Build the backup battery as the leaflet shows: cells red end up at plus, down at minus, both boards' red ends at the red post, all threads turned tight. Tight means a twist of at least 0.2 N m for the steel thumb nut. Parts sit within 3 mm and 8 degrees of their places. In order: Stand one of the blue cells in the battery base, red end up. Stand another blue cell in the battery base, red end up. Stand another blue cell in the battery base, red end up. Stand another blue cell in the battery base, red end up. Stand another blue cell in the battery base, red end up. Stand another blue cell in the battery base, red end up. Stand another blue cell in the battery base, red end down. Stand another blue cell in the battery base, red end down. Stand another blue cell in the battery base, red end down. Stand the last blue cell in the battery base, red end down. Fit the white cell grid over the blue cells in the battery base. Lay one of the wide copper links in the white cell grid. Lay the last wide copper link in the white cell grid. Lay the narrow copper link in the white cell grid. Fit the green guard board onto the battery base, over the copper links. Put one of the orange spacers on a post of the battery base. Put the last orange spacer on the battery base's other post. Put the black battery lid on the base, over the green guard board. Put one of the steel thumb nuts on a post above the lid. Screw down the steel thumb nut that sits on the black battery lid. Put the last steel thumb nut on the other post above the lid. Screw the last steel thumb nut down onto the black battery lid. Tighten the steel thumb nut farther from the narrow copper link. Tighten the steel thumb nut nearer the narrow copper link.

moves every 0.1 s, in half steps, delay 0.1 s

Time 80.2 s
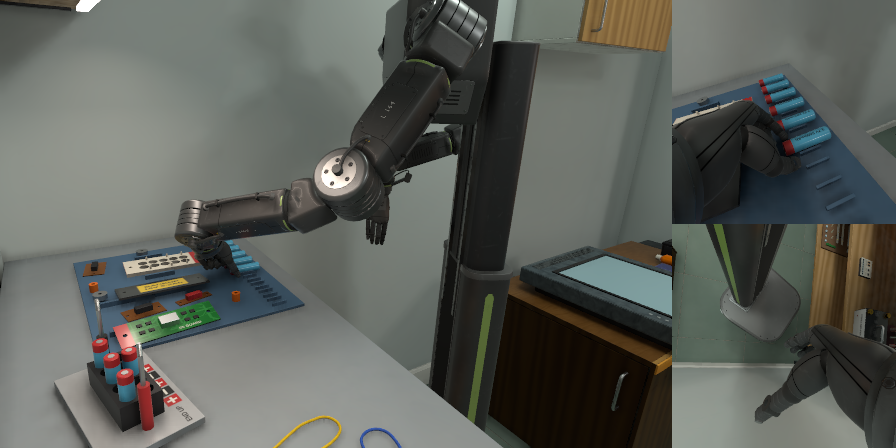C518 R535611567501580560495560420081t513490603i518589604m503590605r489590602l476588586e600533574 L447607474542586528556500417016t512481605i512440605m506463562r492466555l482467550e507546423

Lt500494500i500505500
Lt500494500i500505500
Lt500499499i501505500
Lt501495498i501504499
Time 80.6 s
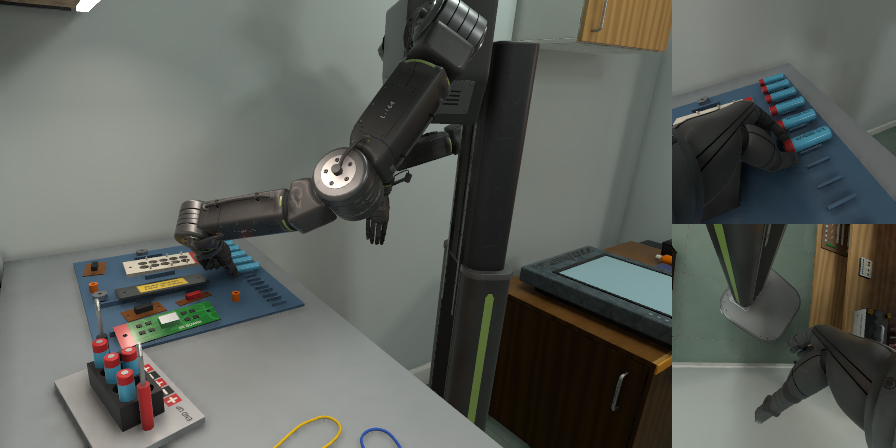C518 R535611567501580560495560420081t513490603i518589604m503590605r489590602l476588586e600533574 L447607474542587528556500417007t512474605i513445606m506463562r492466555l482467550e507546423

Lt501491496i501508497m500500498r500500498l500500499
Lt502485496i502512496m500500497l500500498
L503494500t501487496r500500497
L501470496499500502500i502512496m500500497l501500498
